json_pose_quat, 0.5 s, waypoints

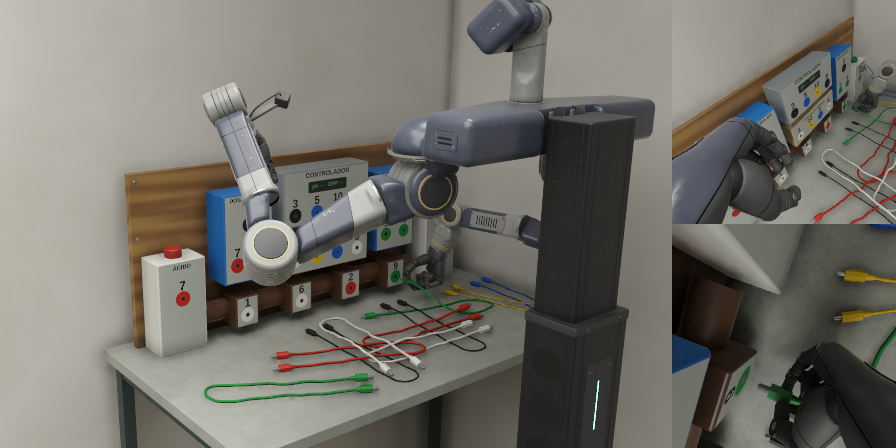R 578 -233 45, 39 75 -53, 0 -57 -82, 3, tips 18 34 106, 19 58 108, 6 45 62, -10 43 56, -22 42 51. L 425 303 422, -10 -39 -92, -86 49 -11, 23, tips 15 -27 125, 21 -66 125, 4 -66 125, -12 -67 122, -28 -69 109. Base. Camera -927 1211 769, 76 -60 -26, -62 -78 1
{"right": {"position": [0.578, -0.233, 0.045], "rotation": [0.453, -0.869, 0.093, -0.176], "gripper": 0.003, "thumb": [0.018, 0.034, 0.106], "index": [0.019, 0.058, 0.108], "middle": [0.006, 0.045, 0.062], "ring": [-0.010, 0.043, 0.056], "little": [-0.022, 0.042, 0.051]}, "left": {"position": [0.425, 0.303, 0.422], "rotation": [0.143, 0.484, -0.851, 0.145], "gripper": 0.023, "thumb": [0.015, -0.027, 0.125], "index": [0.021, -0.066, 0.125], "middle": [0.004, -0.066, 0.125], "ring": [-0.012, -0.067, 0.122], "little": [-0.028, -0.069, 0.109]}, "base": [0.000, 0.000, 0.000]}

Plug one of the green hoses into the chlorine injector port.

{"right": {"position": [0.589, -0.230, 0.045], "rotation": [0.446, -0.871, 0.120, -0.167], "gripper": 0.000, "thumb": [0.021, 0.055, 0.093], "index": [0.022, 0.038, 0.094], "ring": [-0.010, 0.043, 0.055]}, "left": {"ring": [-0.012, -0.066, 0.122]}}
